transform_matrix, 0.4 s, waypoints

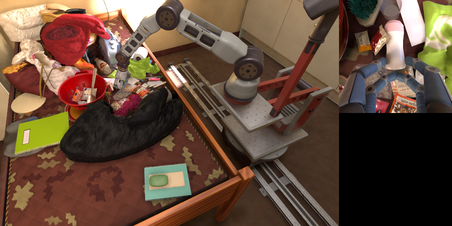R 860 -488 624, 19 -18 -96, -70 -71 -1, 37, tips 19 -26 147, 18 27 147, -18 7 141, -18 -5 141. Base. Camera 981 592 1504, -26 -61 -74, -91 40 -1
matrix: 0.688 -0.699 0.194 0.860 -0.675 -0.715 -0.182 -0.488 0.266 -0.006 -0.964 0.624; gripper: 0.037; thumb: 0.019 -0.026 0.147; index: 0.018 0.027 0.147; middle: -0.018 0.007 0.141; ring: -0.018 -0.005 0.141
base: 0.000 0.000 0.000

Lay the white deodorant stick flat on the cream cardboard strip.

matrix: 0.687 -0.700 0.193 0.840 -0.676 -0.714 -0.181 -0.492 0.265 -0.006 -0.964 0.640; gripper: 0.022; thumb: 0.018 -0.005 0.139; index: 0.018 -0.004 0.135; middle: -0.018 0.000 0.138; ring: -0.018 0.002 0.137
